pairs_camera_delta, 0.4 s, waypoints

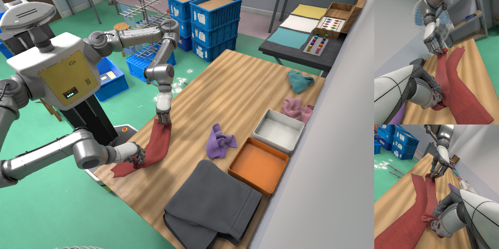R -225 151 825, 12 60 79, 77 -56 30, 4, tips 17 43 132, 24 62 135, 6 64 134, -11 60 132. L -114 -21 954, 7 68 73, 7 -73 68, 0, tips 18 -49 133, 25 -62 136, 6 -59 136, -11 -54 131. Base. Camera 1601, -7 -63 -78

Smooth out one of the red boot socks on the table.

R: position x=-18 y=+5 z=+30 rotation rx=+0.1 ry=+0.0 rz=+0.0 grip=-4 thumb thumb_x=+0 thumb_y=+10 thumb_z=-4 index index_x=-1 index_y=-7 index_z=-2 middle middle_x=+0 middle_y=-3 middle_z=-1 ring ring_x=+0 ring_y=+1 ring_z=+0 | L: position x=-18 y=+5 z=+30 rotation rx=+0.1 ry=+0.0 rz=+0.1 thumb thumb_x=+1 thumb_y=-13 thumb_z=-6 index index_x=-2 index_y=+12 index_z=-4 middle middle_x=+0 middle_y=+6 middle_z=-3 ring ring_x=+0 ring_y=+0 ring_z=+0 | base forward=+0 left=+0 turn_left=+0.0
